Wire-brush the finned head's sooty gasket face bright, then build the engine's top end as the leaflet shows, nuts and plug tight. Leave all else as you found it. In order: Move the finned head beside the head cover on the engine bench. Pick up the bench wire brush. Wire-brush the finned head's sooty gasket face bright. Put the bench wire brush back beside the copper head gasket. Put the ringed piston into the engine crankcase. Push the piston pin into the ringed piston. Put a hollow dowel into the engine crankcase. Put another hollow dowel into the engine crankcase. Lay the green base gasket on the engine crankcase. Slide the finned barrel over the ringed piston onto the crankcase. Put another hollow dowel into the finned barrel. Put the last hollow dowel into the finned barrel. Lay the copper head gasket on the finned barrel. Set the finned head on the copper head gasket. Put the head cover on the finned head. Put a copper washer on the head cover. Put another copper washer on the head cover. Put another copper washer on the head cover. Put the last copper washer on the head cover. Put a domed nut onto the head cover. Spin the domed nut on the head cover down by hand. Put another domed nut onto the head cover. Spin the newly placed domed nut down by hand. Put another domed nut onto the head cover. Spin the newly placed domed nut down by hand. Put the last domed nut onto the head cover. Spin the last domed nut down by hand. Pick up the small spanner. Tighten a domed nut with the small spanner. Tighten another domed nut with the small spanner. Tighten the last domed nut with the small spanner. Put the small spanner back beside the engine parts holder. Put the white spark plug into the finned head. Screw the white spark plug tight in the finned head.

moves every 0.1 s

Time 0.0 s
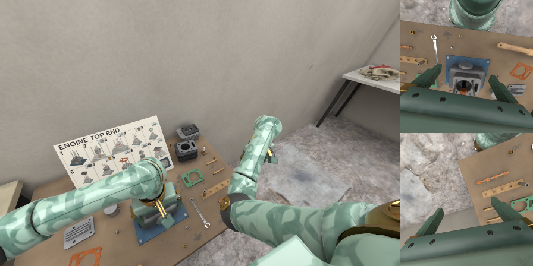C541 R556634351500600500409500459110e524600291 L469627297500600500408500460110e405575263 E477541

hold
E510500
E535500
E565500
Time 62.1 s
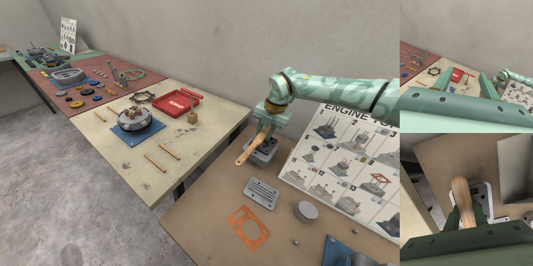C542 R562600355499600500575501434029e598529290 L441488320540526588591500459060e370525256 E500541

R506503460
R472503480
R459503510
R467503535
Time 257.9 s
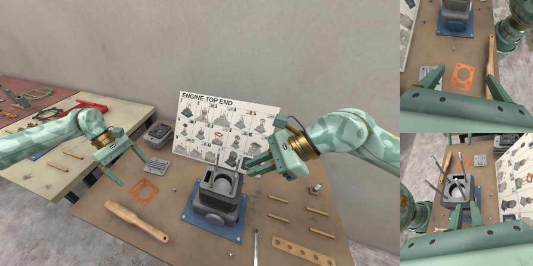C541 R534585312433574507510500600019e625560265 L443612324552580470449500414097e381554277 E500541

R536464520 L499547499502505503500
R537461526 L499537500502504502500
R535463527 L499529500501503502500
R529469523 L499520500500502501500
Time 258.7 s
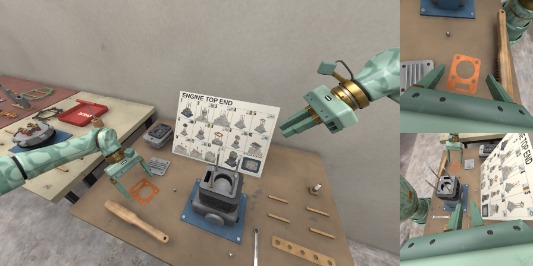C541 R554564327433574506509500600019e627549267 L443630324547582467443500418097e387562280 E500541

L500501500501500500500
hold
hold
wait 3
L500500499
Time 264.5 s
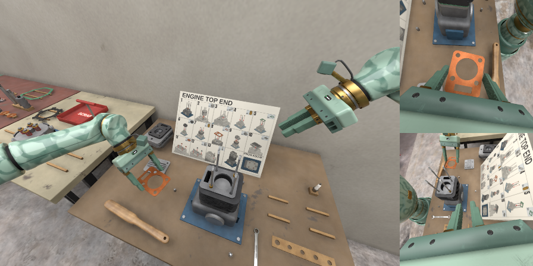C541 R554564327433574506509500600019e627549267 L461610320548583470448499415079e386557282 E500541

L536443492500496499500
L534443492500496499500
L532441493500496499500
L532441493500497500500
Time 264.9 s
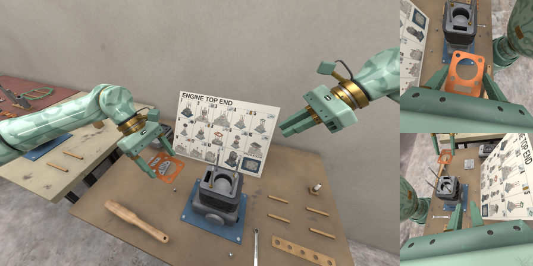C541 R554564327433574506509500600019e627549267 L475586317550583473453500412079e390550286 E500541

L533442492499497500500
L537445491500496499500
L543451490500495499500
L548459489500495499500
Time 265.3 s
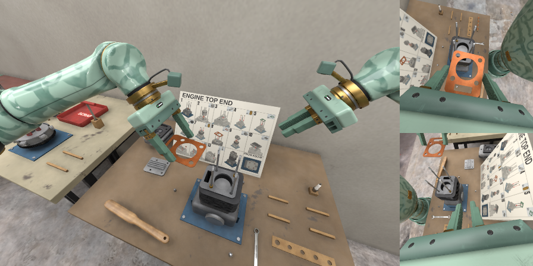C541 R554564327433574506509500600019e627549267 L491564314551583476458500409079e399540294 E500541

L548476489500495499500
L544494489500495499500
L536506491500496499500
L527511493500497499500
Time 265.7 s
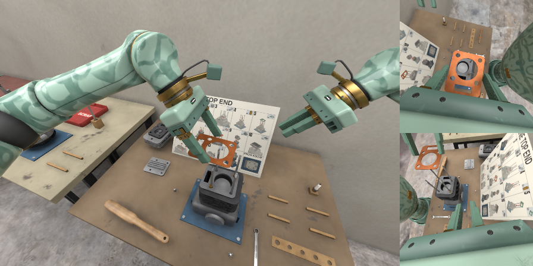C541 R554564327433574506509500600019e627549267 L508562310553582479464500407079e412538301 E500541

L519511495
L512509496500498499500
L507506498
L504504499
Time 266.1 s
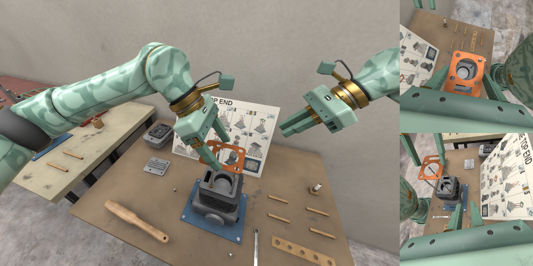C541 R554564327433574507509500600019e627549267 L513565309554582480466500406079e416541302 E500541

L502502499
L501501499
hold
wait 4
L500500499
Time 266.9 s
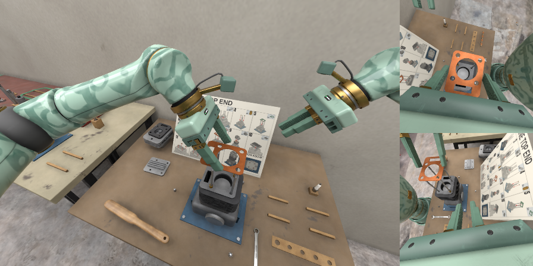C541 R554564327433574506509500600019e627549267 L514566309554582480466500406079e417542302 E500541

L500501499501500501500
L500502499
L499502499
L499503499
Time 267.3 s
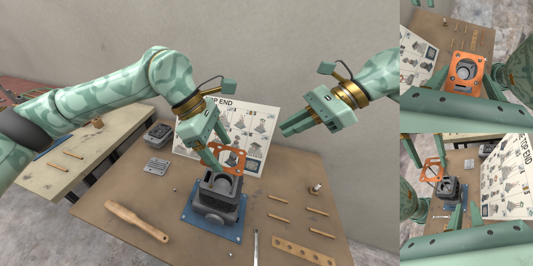C541 R554564327433574506509500600019e627549267 L514567308554582481466500406079e417542302 E500541

L499503499
L500503499
L500503499
L500503499
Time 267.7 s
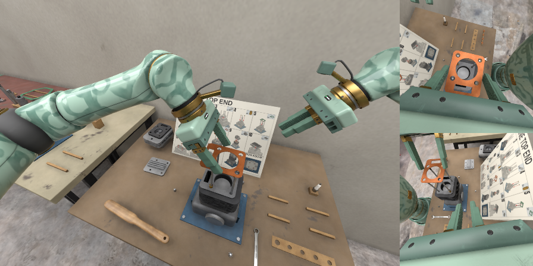C541 R554564327433574506509500600019e627549267 L514568308554582481466500406079e416543302 E500541

L500503499
L500503500
L500503500
L500502499
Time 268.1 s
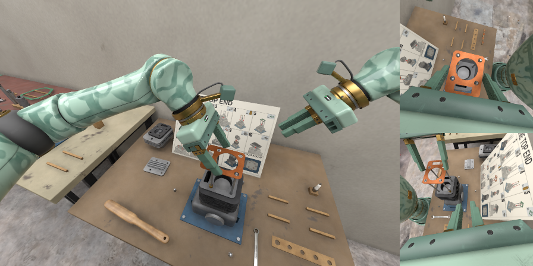C541 R554564327433574506509500600019e627549267 L514570309554582481466500406079e416543302 E500541

hold
hold
hold
L499506499
L499514499
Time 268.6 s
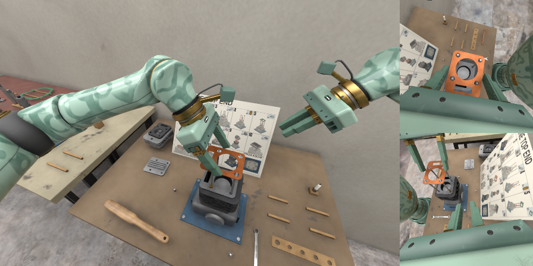C541 R554564327433574507509500600019e627549267 L514571308553582481466500406079e416544302 E500541

L500521500
L500525500500499501500
L500524499
L499521499501500500500
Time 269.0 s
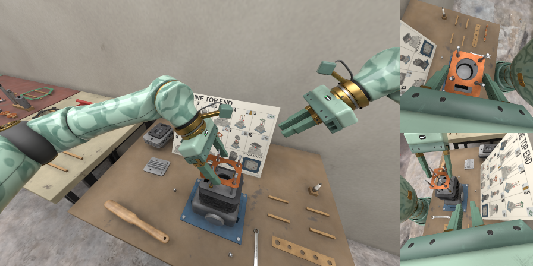C541 R554564327433574506509500600019e627549267 L514580308553583481467500406079e416549301 E500541

L499517500
L500513500
L500508499
L500506499
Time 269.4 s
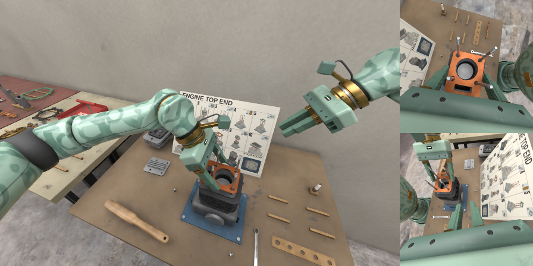C541 R554564327433574506509500600019e627549267 L514586309553583482466501406079e415553300 E500541

hold
L499502500
hold
L500500499
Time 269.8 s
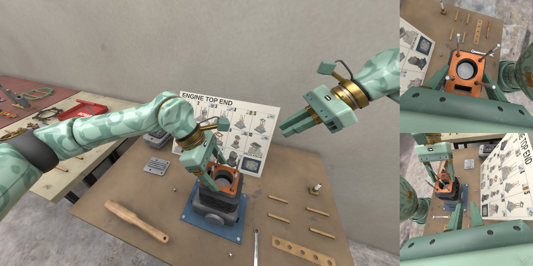C541 R554564327433574506509500600019e627549267 L514588309553583482466501406079e415553300 E500541

hold
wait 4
L500500499
L500502499499500500500
L500503499
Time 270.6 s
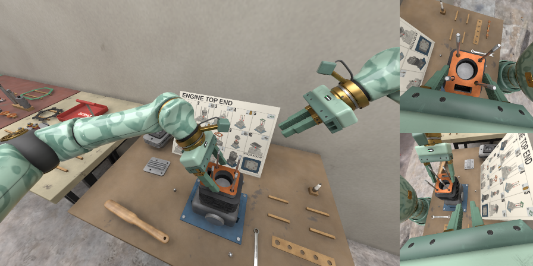C541 R554564327433574506509500600019e627549267 L514589308553582481466500406079e415554300 E500541

L500502499499500499500
L500502499
L499503499
L499503499
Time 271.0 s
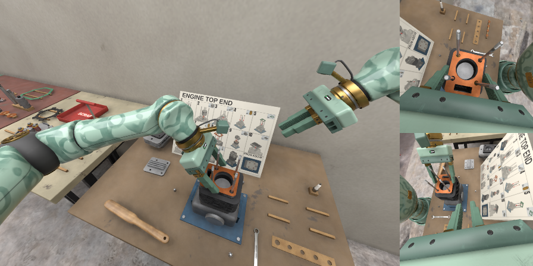C541 R554564327433574506509500600019e627549267 L514590308554582480466500406079e415555299 E500541

L500502499
L500502500
L500503500
L500503499
